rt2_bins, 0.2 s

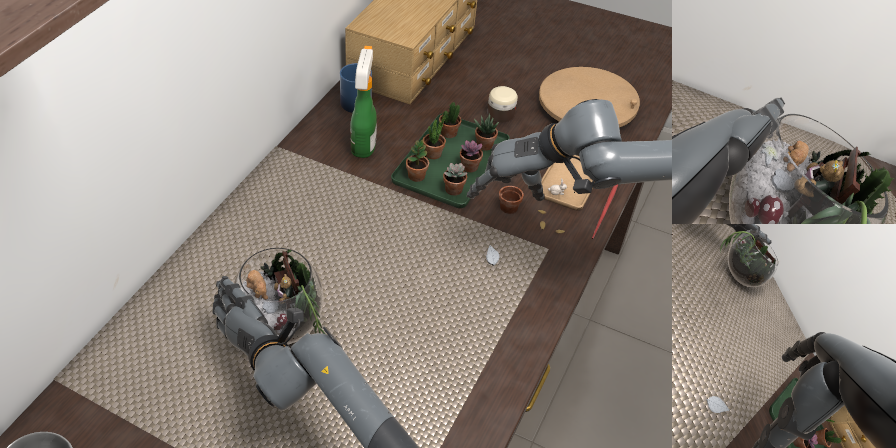R 555 -334 172, 14 -23 -96, 93 37 4, 71, tips 17 -13 122, 29 105 124, 6 44 75, -13 40 67. L 834 27 83, 20 -88 -43, -97 -23 0, 6, tips 58 -103 74, 31 -126 113, 6 -126 121, -19 -118 117. Camera 252 740 1206, 36 -59 -72, -86 -50 -2

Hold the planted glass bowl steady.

0 128 128 128 128 128 128 67 128 128 128 128 128 128 128 128 128 128 128 128 127 127 129 128 128 128 240 128 128 128 128 128 128 128 130 128 128 128 128
